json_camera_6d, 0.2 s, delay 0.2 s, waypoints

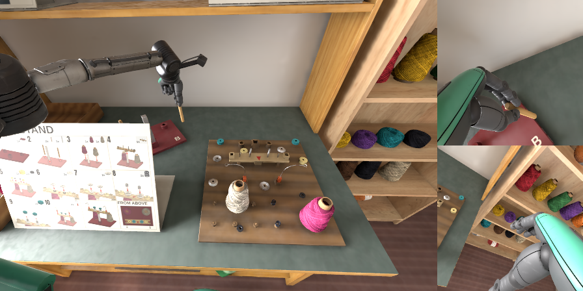R 430 -51 145, 2 72 70, 21 -68 70, 96, tips 15 -12 123, 21 106 124, 4 106 125, -13 107 122, -28 104 102. L -154 -170 677, 2 72 70, 31 66 -68, 3, tips 15 -38 125, 24 -53 125, 7 -57 126, -10 -43 56, -22 -42 51. Base. Head 12 39. Camera 509, -2 -72 -70
{"right": {"position": [0.430, -0.051, 0.145], "rotation": [-0.977, -0.138, 0.164, 0.213, -0.683, 0.699], "gripper": 0.096, "thumb": [0.015, -0.012, 0.123], "index": [0.021, 0.106, 0.124], "middle": [0.004, 0.106, 0.125], "ring": [-0.013, 0.107, 0.122], "little": [-0.028, 0.104, 0.102]}, "left": {"position": [-0.154, -0.170, 0.677], "rotation": [0.951, -0.230, 0.207, 0.309, 0.660, -0.685], "gripper": 0.003, "thumb": [0.015, -0.038, 0.125], "index": [0.024, -0.053, 0.125], "middle": [0.007, -0.057, 0.126], "ring": [-0.010, -0.043, 0.056], "little": [-0.022, -0.042, 0.051]}, "base": [0.000, 0.000, 0.000], "head": [0.214, 0.675]}

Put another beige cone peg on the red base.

{"right": {"position": [0.428, -0.050, 0.145], "rotation": [-0.977, -0.133, 0.167, 0.213, -0.683, 0.699], "gripper": 0.096, "thumb": [0.015, -0.012, 0.123], "index": [0.021, 0.106, 0.124], "middle": [0.004, 0.106, 0.125], "ring": [-0.013, 0.107, 0.122], "little": [-0.028, 0.104, 0.102]}, "left": {"position": [-0.239, -0.172, 0.710], "rotation": [0.926, -0.276, 0.257, 0.377, 0.643, -0.667], "gripper": 0.000, "thumb": [0.015, -0.048, 0.122], "index": [0.023, -0.050, 0.124], "middle": [0.006, -0.050, 0.122], "ring": [-0.011, -0.042, 0.056], "little": [-0.021, -0.041, 0.052]}, "base": [0.000, 0.000, 0.000], "head": [0.217, 0.675]}
